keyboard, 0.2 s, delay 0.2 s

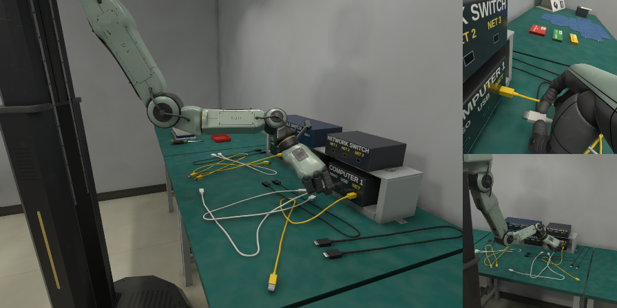R 270 357 729, 39 92 8, 23 -1 -97, 1, tips 22 42 128, 26 71 131, 8 54 76, -13 51 68. Base. Camera 1211, -1 30 95, 100 2 0

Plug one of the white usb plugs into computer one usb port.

> d11 f5 w4 x1
